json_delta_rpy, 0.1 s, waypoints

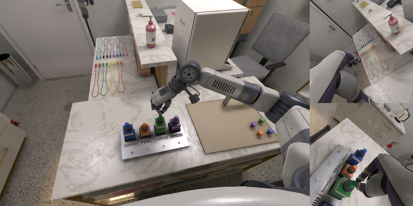R 464 -112 192, 0 0 -100, 0 100 0, 0, tips 13 39 124, 18 49 125, 6 44 72, -10 41 64, -22 40 58. L 619 80 560, 0 0 -100, -100 0 0, 96, tips 15 12 123, 21 -106 124, 4 -106 125, -13 -107 122, -28 -104 102. Base. Camera 124 -16 688, 62 -13 -77, -20 -98 0

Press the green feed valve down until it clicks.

{"right": {"position": {"x": -0.1, "y": -1.8, "z": -2.1}, "thumb": {"thumb_x": 1.0, "thumb_y": 3.8, "thumb_z": -0.6}, "index": {"index_x": -1.3, "index_y": 2.0, "index_z": 0.2}, "middle": {"middle_x": 0.0, "middle_y": 0.0, "middle_z": 0.6}, "ring": {"ring_x": -0.1, "ring_y": -0.7, "ring_z": 0.7}, "little": {"little_x": 0.2, "little_y": 0.0, "little_z": -0.1}}, "left": {"position": {"x": -0.1, "y": -0.4, "z": 0.1}}, "base": {"forward": -0.1, "left": -0.5, "turn_left": 0.0}}
